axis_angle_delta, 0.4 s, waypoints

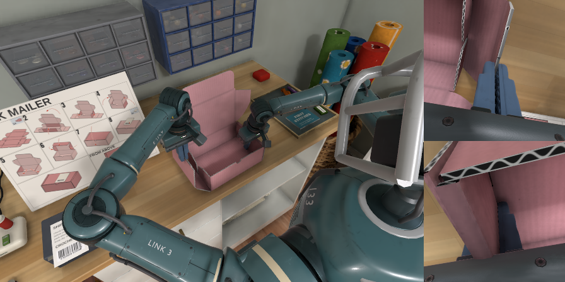R 479 -105 17, 19 1 -98, -1 100 0, 10. L 465 177 158, 0 3 -100, -3 100 3, 2. Base. Camera 29 325 706, 59 -34 -73, -54 -84 -4

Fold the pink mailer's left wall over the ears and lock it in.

right position: 0.1 0.0 -1.7; rotation: 0.85 -0.51 -0.11 0.3; gripper: 0.9
left position: 0.3 -4.5 1.1; rotation: -1.00 0.02 0.05 1.4; gripper: 0.0
base: 0.0 0.0 0.0
